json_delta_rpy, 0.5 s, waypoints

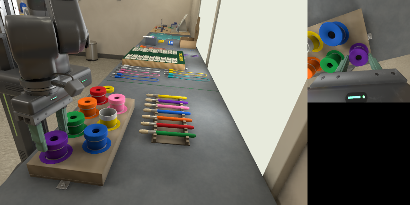R 378 -351 88, 1 0 -100, 0 -100 0, 58. Camera 693 -635 382, -23 86 -46, 95 30 7

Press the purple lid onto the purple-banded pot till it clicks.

{"arm": {"position": {"x": 0.3, "y": 0.1, "z": -4.5}, "rotation": {"roll": -0.1, "pitch": 0.2, "yaw": -0.3}, "grip": 0.39}}
